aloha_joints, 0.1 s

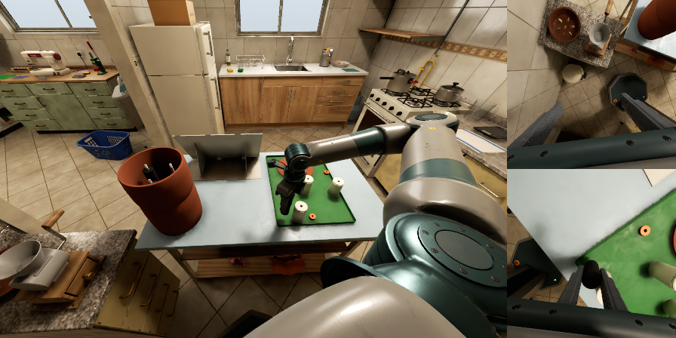R joints 82 73 -103 134 -106 77 44, 403 -365 101, 0 0 -100, 32 -95 0, 34. L joints 13 122 9 114 128 -96 25, 366 482 500, 0 0 -100, 0 -100 0, 128. Torso joints 818. Base. Head -31 43. Camera 125 -43 688, 63 -37 -68, -51 -86 0
[0.222, 2.131, 0.152, 1.993, 2.235, -1.671, 0.438, 1.00, 1.438, 1.279, -1.800, 2.337, -1.855, 1.340, 0.769, 0.27, 0.818, 0.000, 0.000, 0.000, -0.538, 0.752]

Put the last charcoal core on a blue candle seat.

[0.221, 2.131, 0.153, 1.991, 2.235, -1.671, 0.437, 1.00, 1.603, 1.285, -1.718, 2.380, -1.652, 1.480, 0.737, 0.19, 0.817, 0.000, 0.000, 0.000, -0.537, 0.752]
